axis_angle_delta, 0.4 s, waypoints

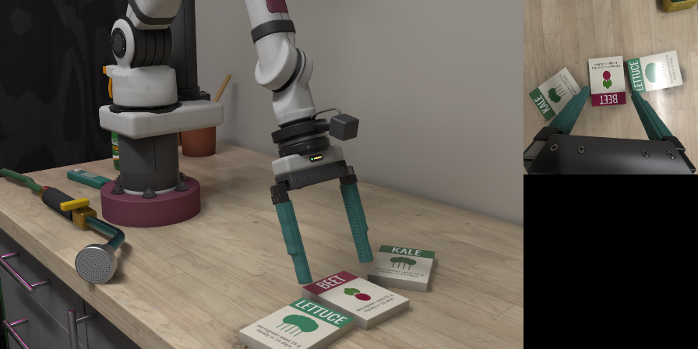R 431 7 956, 38 1 -92, -17 -98 -8, 80. Camera 896 -489 1258, -74 61 -27, 64 77 -1

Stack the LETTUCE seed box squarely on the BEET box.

position: 1.3 -3.2 0.7; rotation: -0.15 0.18 -0.97 26.3
